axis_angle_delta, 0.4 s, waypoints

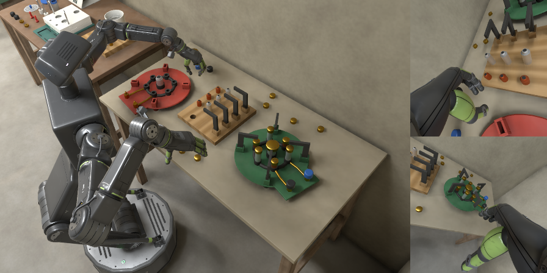R 298 -360 1154, 1 0 -100, 100 -1 1, 96, tips 15 -12 123, 21 106 124, 4 106 125, -13 107 122, -28 104 102. L 573 236 959, 0 0 -100, -88 47 0, 29, tips 15 -25 124, 24 -69 125, 6 -69 125, -10 -40 66, -21 -39 59. Base. Camera 113 -1066 2082, 23 61 -76, 91 -41 -6

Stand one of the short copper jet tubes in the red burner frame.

right position: 0.1 -0.1 0.0; rotation: 1.00 -0.07 0.00 0.1
left position: 8.8 -5.9 -4.7; rotation: 0.00 -0.03 1.00 10.8; gripper: 2.9; thumb: 0.0 0.1 0.0; index: -0.1 0.0 0.0; middle: 0.0 -0.1 0.0; ring: 0.0 0.0 0.0; little: 0.0 0.0 0.0
base: 0.0 0.0 0.0
